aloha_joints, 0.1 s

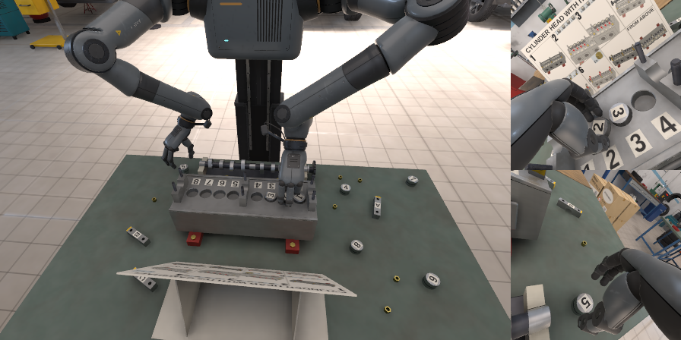R joints 66 45 -138 127 -164 87 -4, 213 -275 57, 0 1 -100, 71 -71 0, 60, tips 17 9 123, 27 85 125, 6 85 125, -13 40 67. L joints 82 53 -114 120 -156 60 -64, 424 116 135, 1 -1 -100, -100 1 -1, 33, tips 17 -22 124, 26 -71 125, 6 -71 124, -14 -43 56. Torso joints 833. Base. Camera 917 85 704, -72 -8 -69, -9 100 -2
[1.426, 0.919, -1.994, 2.102, -2.729, 1.050, -1.114, 0.34, 0.017, -0.022, 0.124, 0.026, -0.071, 0.125, 0.006, -0.071, 0.124, -0.014, -0.043, 0.056, 1.155, 0.781, -2.408, 2.211, -2.860, 1.525, -0.062, 0.62, 0.017, 0.009, 0.123, 0.027, 0.085, 0.125, 0.006, 0.085, 0.125, -0.013, 0.040, 0.067, 0.833, 0.000, 0.000, 0.000]

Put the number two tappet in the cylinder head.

[1.428, 0.923, -1.995, 2.106, -2.729, 1.050, -1.115, 0.52, 0.017, -0.012, 0.124, 0.027, -0.081, 0.125, 0.006, -0.082, 0.124, -0.014, -0.042, 0.061, 1.155, 0.780, -2.407, 2.211, -2.859, 1.525, -0.062, 0.63, 0.017, 0.009, 0.123, 0.027, 0.085, 0.125, 0.006, 0.086, 0.125, -0.013, 0.040, 0.066, 0.833, 0.000, 0.000, 0.000]
